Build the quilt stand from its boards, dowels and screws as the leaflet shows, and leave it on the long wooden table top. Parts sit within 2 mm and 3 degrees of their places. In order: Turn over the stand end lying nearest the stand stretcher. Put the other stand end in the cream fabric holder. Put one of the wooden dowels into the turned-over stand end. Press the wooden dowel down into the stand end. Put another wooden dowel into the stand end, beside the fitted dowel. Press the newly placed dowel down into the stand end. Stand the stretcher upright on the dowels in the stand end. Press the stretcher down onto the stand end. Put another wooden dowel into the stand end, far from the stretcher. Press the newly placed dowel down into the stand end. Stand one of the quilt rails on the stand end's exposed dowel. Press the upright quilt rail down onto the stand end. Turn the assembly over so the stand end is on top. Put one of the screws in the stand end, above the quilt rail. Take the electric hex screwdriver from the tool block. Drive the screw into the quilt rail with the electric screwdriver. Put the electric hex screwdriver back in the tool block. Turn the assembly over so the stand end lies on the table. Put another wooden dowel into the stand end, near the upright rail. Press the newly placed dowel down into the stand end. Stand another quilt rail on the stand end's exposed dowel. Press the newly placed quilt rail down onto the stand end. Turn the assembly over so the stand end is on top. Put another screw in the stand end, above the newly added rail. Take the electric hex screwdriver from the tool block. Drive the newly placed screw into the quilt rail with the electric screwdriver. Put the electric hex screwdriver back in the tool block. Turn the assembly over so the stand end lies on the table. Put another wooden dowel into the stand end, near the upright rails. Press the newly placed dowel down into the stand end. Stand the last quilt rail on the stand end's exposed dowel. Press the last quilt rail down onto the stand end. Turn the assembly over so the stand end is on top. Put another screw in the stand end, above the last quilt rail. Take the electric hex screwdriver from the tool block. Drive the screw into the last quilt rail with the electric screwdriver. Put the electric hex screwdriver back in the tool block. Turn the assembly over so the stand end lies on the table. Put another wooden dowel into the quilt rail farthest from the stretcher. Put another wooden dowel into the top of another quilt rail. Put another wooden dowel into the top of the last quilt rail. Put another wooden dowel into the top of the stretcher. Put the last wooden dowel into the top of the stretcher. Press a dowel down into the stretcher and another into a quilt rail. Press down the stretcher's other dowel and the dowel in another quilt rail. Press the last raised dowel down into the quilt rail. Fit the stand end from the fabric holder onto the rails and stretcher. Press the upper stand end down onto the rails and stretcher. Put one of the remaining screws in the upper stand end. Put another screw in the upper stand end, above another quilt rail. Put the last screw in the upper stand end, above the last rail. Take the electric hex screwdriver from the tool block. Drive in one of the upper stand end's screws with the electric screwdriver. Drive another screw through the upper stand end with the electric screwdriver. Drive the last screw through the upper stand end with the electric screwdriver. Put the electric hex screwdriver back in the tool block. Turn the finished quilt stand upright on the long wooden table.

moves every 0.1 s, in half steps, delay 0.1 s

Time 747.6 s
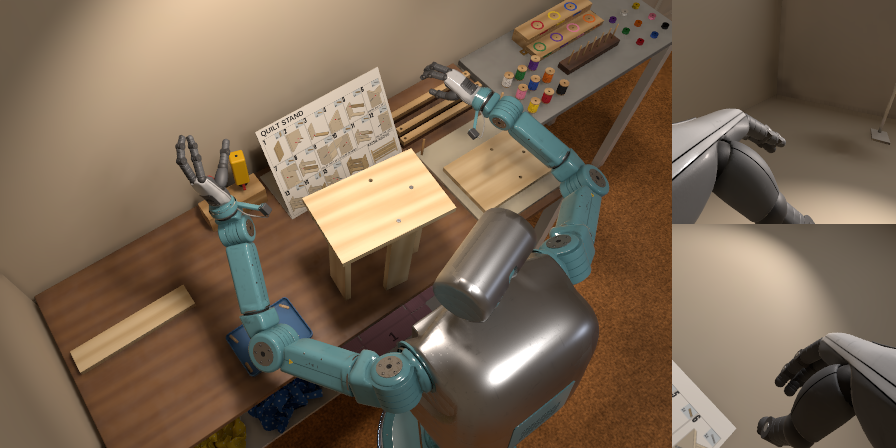C559 R559807544431548555453413517037t515521624i521573625m504573625e659830477 L436755454506448585550575543096t515512623i521399626m504394625e462832364

R479498482538488501500 L544546526471520516500
R487500483534490501500 L536548521471518512500
R480506470538484501500 L535564519465518509500
R474510458544480500500 L533582517459518509500
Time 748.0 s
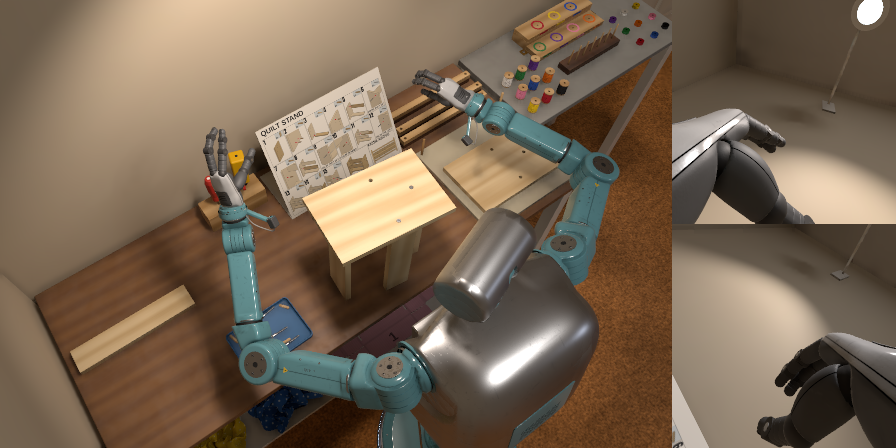C559 R554805540426531560454412488037t515521624i521573625m504573625e662818478 L446766460524470592546587517096t515512623i521399626m504394625e459829356

R470514447548478500500 L525596510457518506500
R473518443550476500500 L520602502456516502500
R479522438550474502500 L513604493456512498500
R484526432548472504500 L505606486456508496500
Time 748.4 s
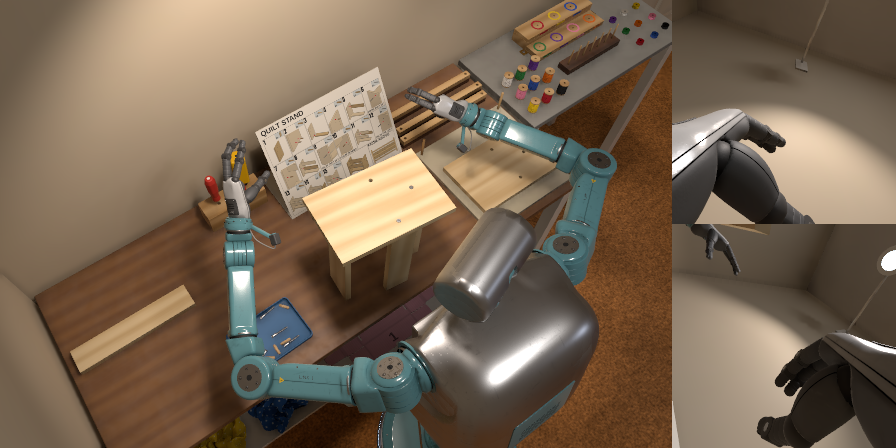C559 R548808529416510554459423451037t515521624i521573625m504573625e659818479 L452787462535500594543589484096t515512623i521399626m504394625e456825344

R486532429546472504500 L500606480458506492500
R490536427546470504500 L496604474461504491500
R499540424544468506500 L499598470463504489500
R503544422542466508500 L503592464465504485500
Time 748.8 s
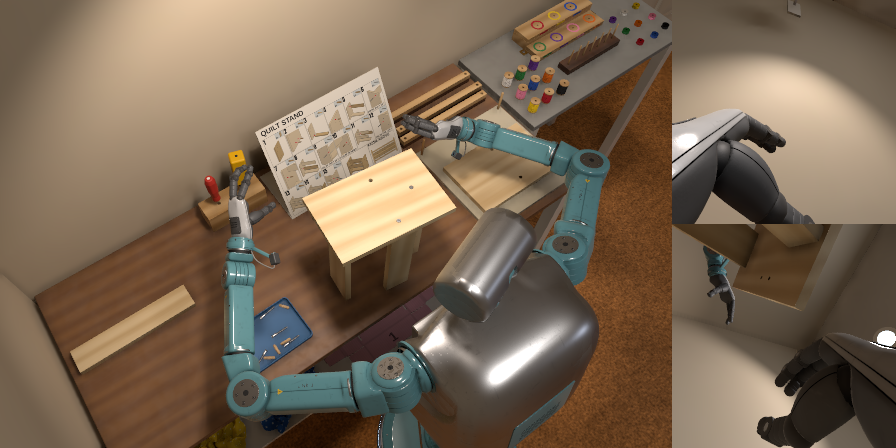C559 R546814513407491536475444421037t515521624i521573625m504573625e657821480 L452810457540524589547577458096t515512623i521399626m504394625e456821334

R511548419541464510500 L523576462472512478500
R517552417539462509500e484508505 L547558462479520468500
R527556418537460509500 L568544462481524460500
R535556421535458511500 L574536458482526456500
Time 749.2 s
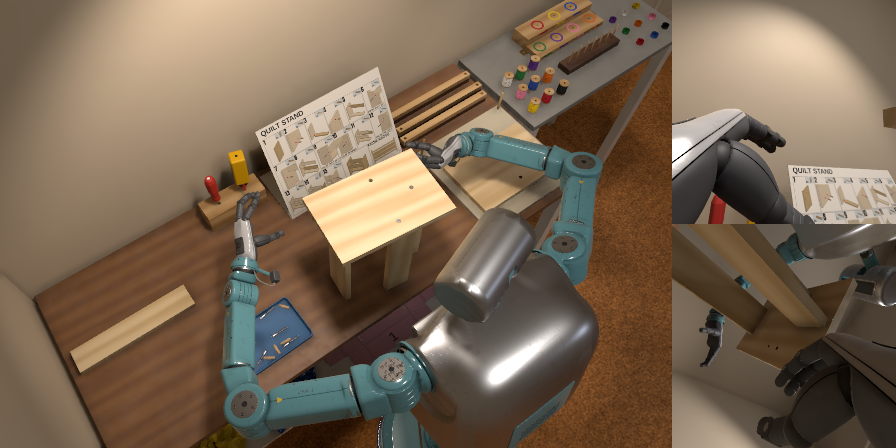C559 R548824494402479506501469405037t515521624i521573625m504573625e654823481 L459825449554531578554558439096t515512623i521399626m504394625e456817327

R543558423531456511500 L574532454482526454500
R546556428527456510500 L572530454482526454500
R547550440521460510500 L570528452482524452500
R542540451515464509500 L566524451480524454500
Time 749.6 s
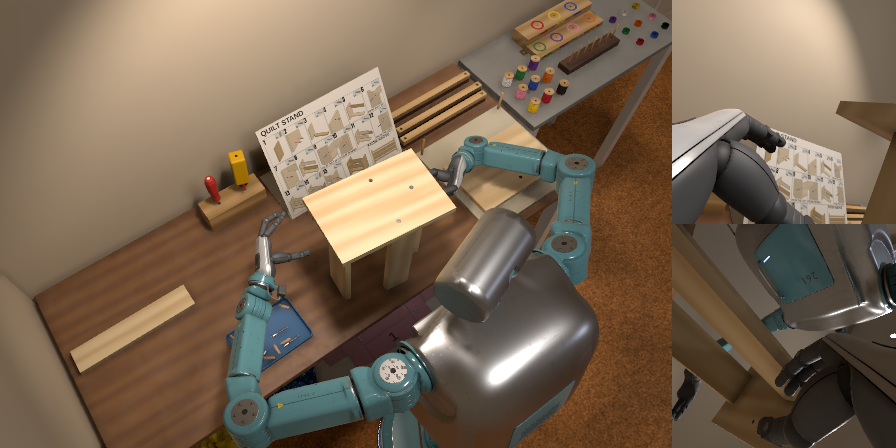C559 R559837476409473468535493407037t515521624i521573625m504573625e651827481 L477832438577517561556527422096t515512623i521399626m504394625e458814321

R533528467511474507500 L558520457481520458500
R522518478508482505500 L547514464485516467500
R511510489 L534510475488512475500
L523506484491508483500
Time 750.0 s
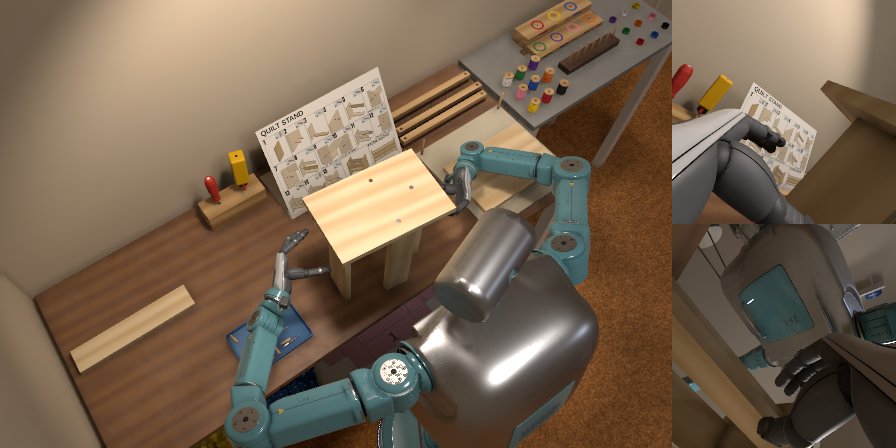C559 R565841470416472454548500412037t515521624i521573625m504573625e650828481 L487835430586503551551505414096t515512623i521399626m504394625e459813317

R500500500 L511504491495504492500
L504502496498502498500
hold
hold
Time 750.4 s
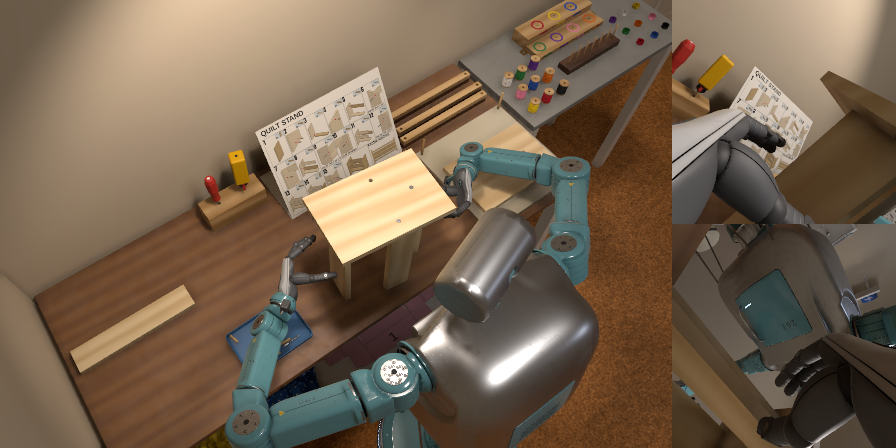C559 R565841470416472454548500412037t515521624i521573625m504573625e650828481 L490835428587500549549500413096t515512623i521399626m504394625e459813316

hold
hold
R500500498
hold
R500500498
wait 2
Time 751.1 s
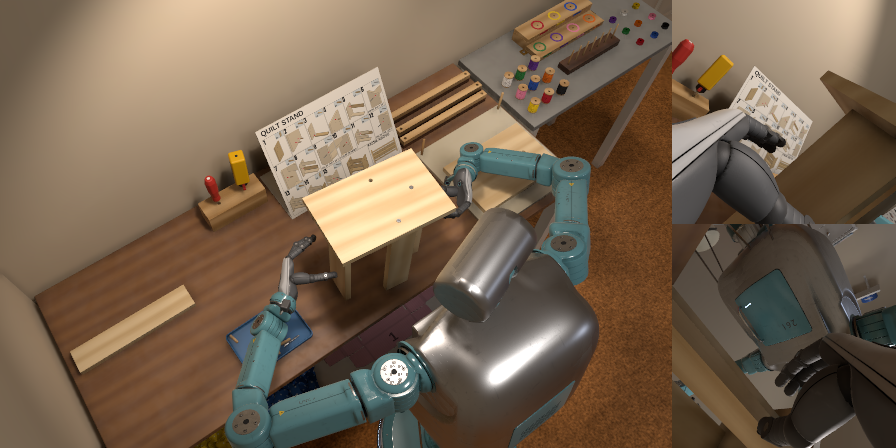C559 R565841470416472454548500412037t515521624i521573625m504573625e650828481 L490835428587500549549500413096t515512623i521399626m504394625e459813316

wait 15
R481492490e490492505 L513500507
R462484479500498500500 L527498516
R448480471 L536498521
R446480471 L538498521
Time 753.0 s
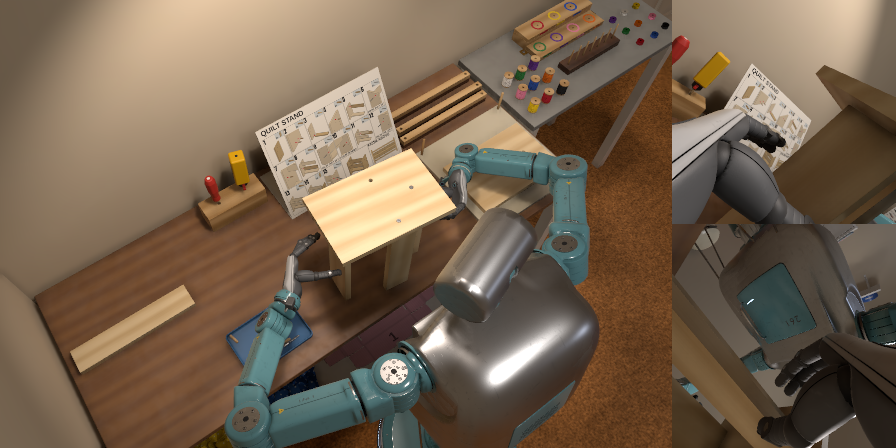C559 R558839466416472453549500413037t515521624i521573625m504573625e647828482 L494835431587500549549500413096t515512623i521399626m504394625e458814319

R454482476 L533500517
R467488483 L525498512e496506518
R485494493 L511498507e497498512
R496498498
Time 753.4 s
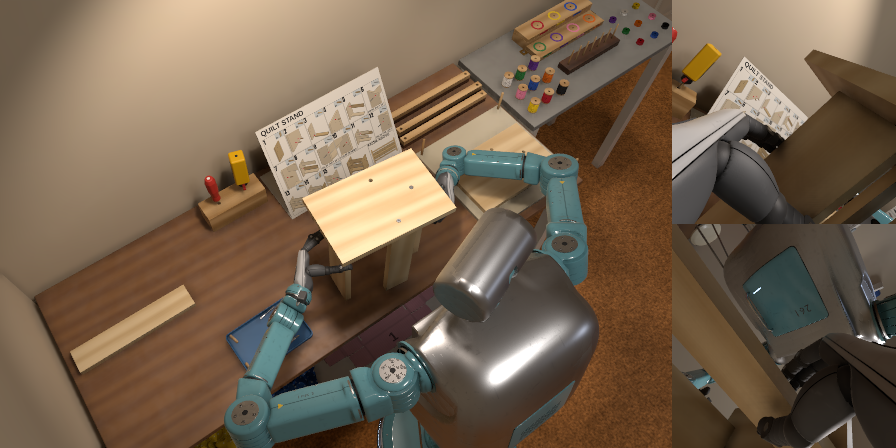C559 R551836462416472453549500413037t515521624i521573625m504573625e642828483 L499835434587500549549500413096t515512623i521398625m504394625e457816322

R500500500 L502500500i500495498
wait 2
Li500495498
Li500496499
hold
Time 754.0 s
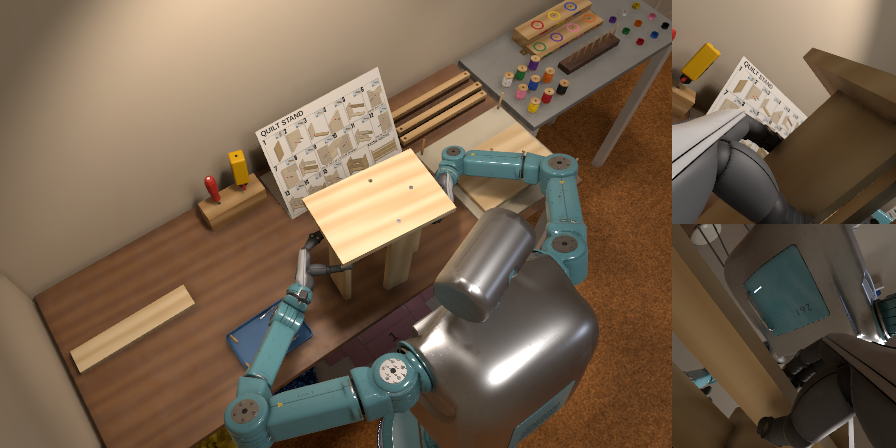C559 R551836462416472453549500413037t515521624i521573625m504573625e642828483 L499835434587500549549500413096t515512623i521397625m504394625e457816322

Rt500502500i500499500m500498500 Lt500493502i500501501m500502500
Rt500505500i500496500m500495500 Lt500490502i500509501m500508500
Rm500495500 Lt500491501i500511501m500512500
Rt500504500i500496500m500495500 Lt500499500i500510500m500512500
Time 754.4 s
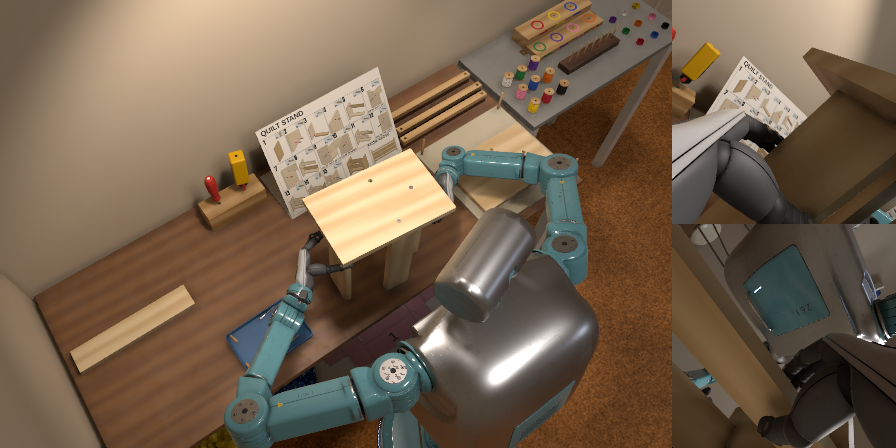C559 R551836462416472453549500413032t515523624i521571625m504570625e642828483 L500835434587500549549500413091t515506624i521401626m504399625e457816322

Rt500503500i500496500m500495500 Lt500485502i500506502m500501500
Rt500503500i500496500m500495500 Lt501465502i500516504m500504501
Rt500503500i500496500m500495500 Lt503447497i499527502m500510500
Rt500504500i500496500m500495500 Lt502452496i499531501m500513500
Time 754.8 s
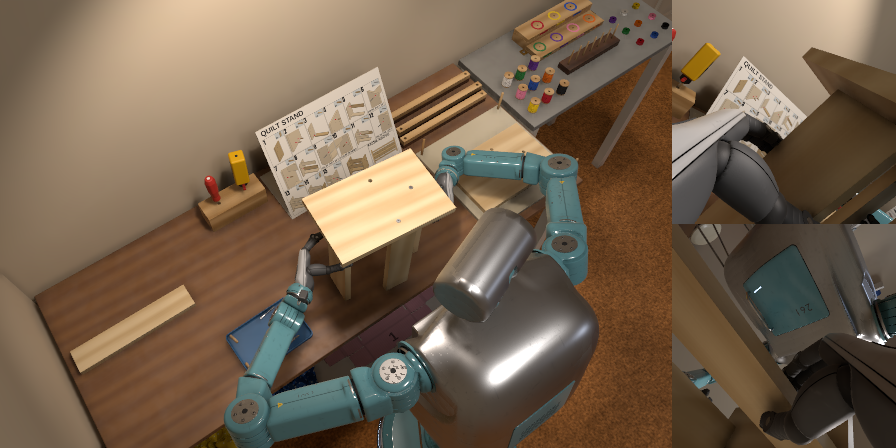C559 R551836462416472453549500413022t515527624i521566625m504564625e642828483 L499835434587500549549500413086t515502625i521401626m504402626e457815322

Rt500504500i500496500m500495500 Li499534500m500516499
Rt500504500i500496500m500499499 Lt503453495
Rt500504500i500496500m500500499
Rt500499500i500496500
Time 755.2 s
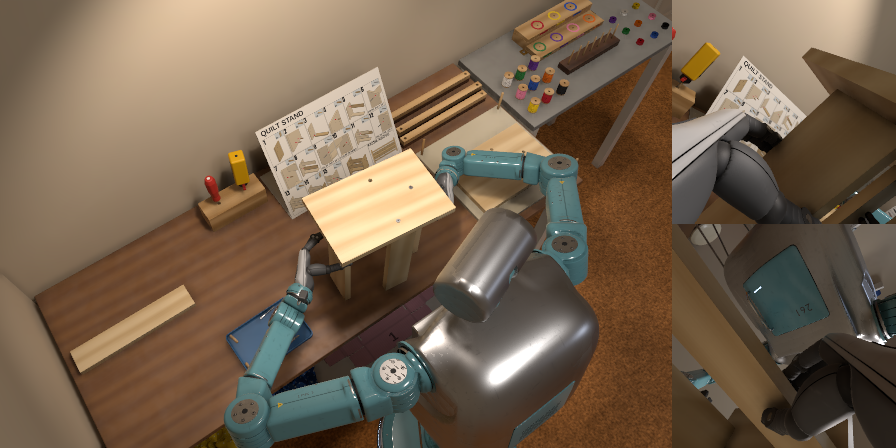C559 R551836462416472453549500413016t516531624i521562625m504562626e643828483 L499835434587500548548500413084t515502625i521403626m504403625e457815322

Rt501513496i500492497m500493498
Rt503529488i499482492m500488495
Rt505542478i499474487m501484493
hold
Rm501484492
Ri500474487
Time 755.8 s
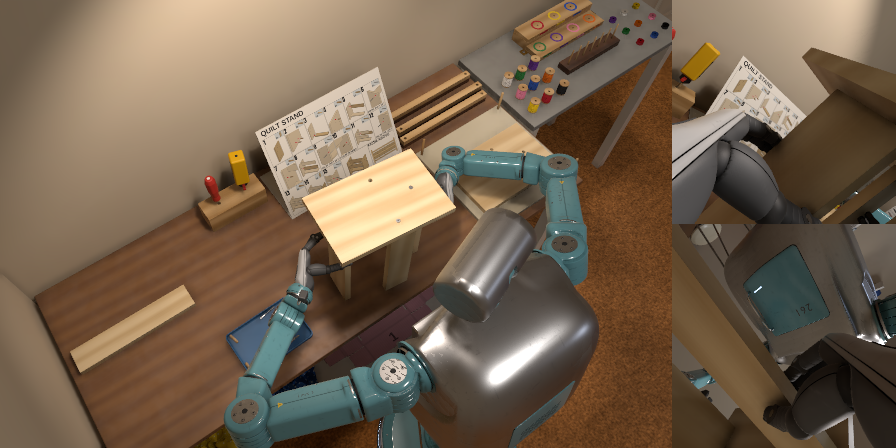C559 R551836462416472453549500413011t515533624i520560625m504560625e642828483 L500835434587500548548500413084t515502625i521403626m504403625e457815322

hold
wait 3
R500484500 L500484500
R500466500502500500500 L498466502502500500500
R500444502504500502500 L500446502506500501500
